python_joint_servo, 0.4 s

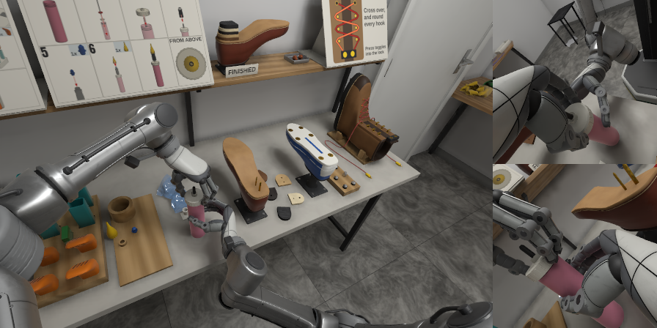R joints 14 6 -43 108 -50 -57 143, 628 0 109, 77 63 -14, 63 -77 -1, 40, tips 13 19 134, 25 74 136, 6 75 135, -11 75 131. L joints 89 37 -69 79 128 -81 -70, 629 9 173, 1 -1 -100, 63 78 0, 46, tips 13 -18 134, 25 -80 135, 5 -81 135, -11 -47 60. Torso joints 626. Base. Camera 177 118 713, 64 -37 -67, -45 -89 7
right.servo_j([0.245, 0.104, -0.749, 1.888, -0.873, -0.989, 2.490])
right.gripper.move(0.040)
right.move_thumb(0.013, 0.019, 0.134)
right.move_index(0.025, 0.074, 0.136)
right.move_middle(0.006, 0.075, 0.135)
right.move_ring(-0.011, 0.075, 0.131)
left.servo_j([1.547, 0.644, -1.207, 1.378, 2.232, -1.413, -1.229])
left.gripper.move(0.046)
left.move_thumb(0.013, -0.018, 0.134)
left.move_index(0.025, -0.080, 0.135)
left.move_middle(0.005, -0.081, 0.135)
left.move_ring(-0.011, -0.047, 0.060)
torso.move(0.626)
base.move(0.000, 0.000, 0.000)

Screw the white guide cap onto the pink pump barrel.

right.servo_j([0.242, 0.112, -0.750, 1.891, -0.868, -0.977, 2.490])
right.gripper.move(0.025)
right.move_thumb(0.010, 0.050, 0.126)
right.move_index(0.024, 0.059, 0.132)
right.move_middle(0.006, 0.067, 0.133)
right.move_ring(-0.011, 0.072, 0.130)
left.servo_j([1.553, 0.596, -1.196, 1.304, 2.243, -1.518, -1.336])
left.gripper.move(0.031)
left.move_thumb(0.013, -0.047, 0.127)
left.move_index(0.025, -0.064, 0.132)
left.move_middle(0.006, -0.066, 0.131)
